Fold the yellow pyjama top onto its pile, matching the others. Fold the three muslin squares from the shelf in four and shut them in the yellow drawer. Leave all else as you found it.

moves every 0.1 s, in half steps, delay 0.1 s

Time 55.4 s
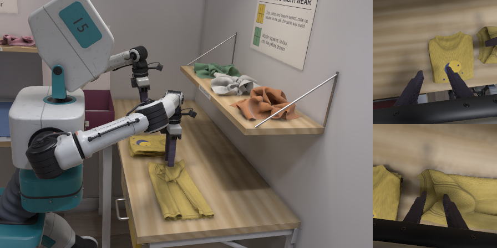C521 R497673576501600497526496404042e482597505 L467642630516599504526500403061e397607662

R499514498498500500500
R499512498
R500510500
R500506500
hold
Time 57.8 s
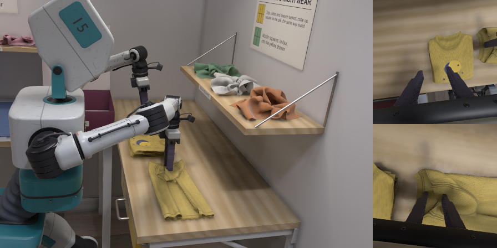C521 R497677574502600495526495404032e483599504 L467642630516599504526500403061e397607662

R502506492500500500490
R502506492502500500490
R504508493
R504508493500500500492
R502508490
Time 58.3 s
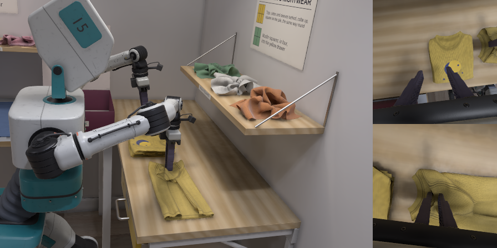C521 R498677572502600495526495404008e484598502 L467642630516599504526500403061e397607662

R502508492500500500495
R502508490
R502508492
hold
hold
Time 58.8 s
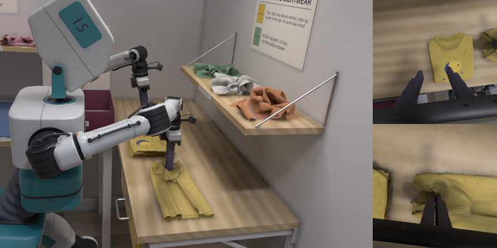C521 R498677571502600496526495404003e485598501 L467642630516599504526500403061e397607662

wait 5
R501492496504500501500
R501482494510500501500
R502476492514500502500
R502472490514500502500
R504468491514500502500
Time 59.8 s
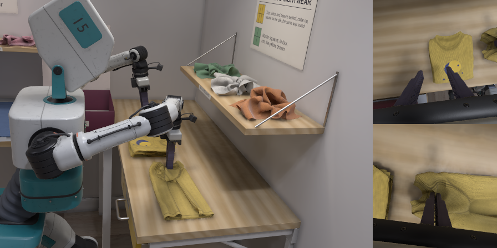C521 R498673570501600503526503403003e487595492 L467642630516599504526500403061e397607662

R505466489512500501500
R504462485516500502500
R505458479520500501500
R508456467522502502500
R510458461522502504500
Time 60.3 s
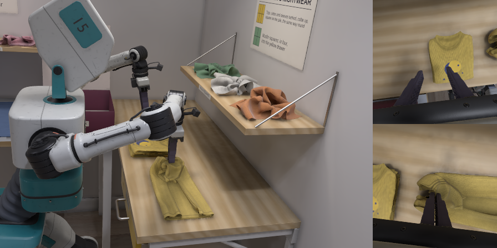C521 R500663565501598519526519405003e489592475 L467642630516599504526499403061e397607662

R511462457522500504500
R511464455520500501500
R512470454520502503500e491508415
R512476454521500505500e488514418
R513480450521500507500
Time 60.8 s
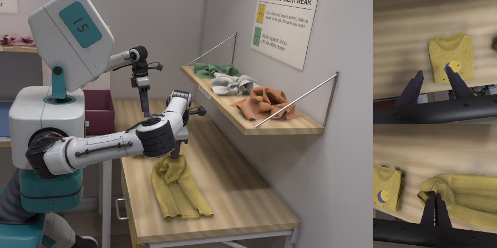C521 R503653553499592539524538411003e488594451 L467642630516599504526499403061e397607662

R513482448519500507500
R511486449519500505500
R512492452519500505500
R512500454517500504500
R511504455515500504500
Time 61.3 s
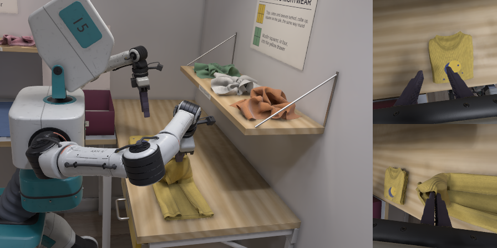C521 R506649541495584554522554419003e484602434 L467642630516599504526499403061e397607662

R510510459514500503500
R510512459513498505500
R510516461513498505500
R510518461514500503500
R509518465514500503500
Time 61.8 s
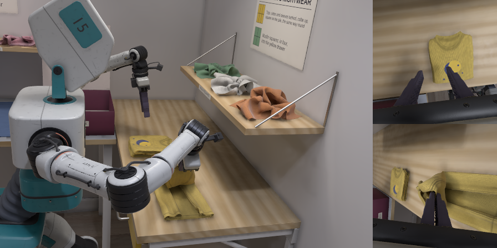C521 R510652529491575565520565427003e477611421 L467642630516599504526499403061e397607662

R508518467512500503500
R508520469510500502500
R507520471508500502500
R507520473506500501500
R506520475504500501500e487504488
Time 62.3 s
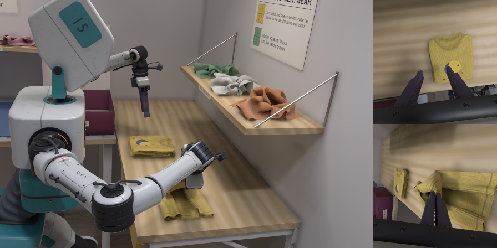C521 R512658519489568573518573434003e470618413 L467642630516599504526500403061e397607662

R506522477504500501500
R506522477506502501500
R506524477506500501500
R506524477506500501500
R504526483506500501500
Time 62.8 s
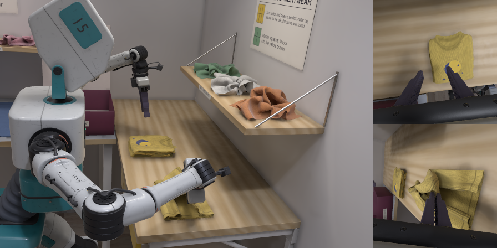C521 R514664513488564576517577438003e467620410 L467642630516599504526500403061e397607662

R504524485504500501500
R502516490
hold
hold
hold
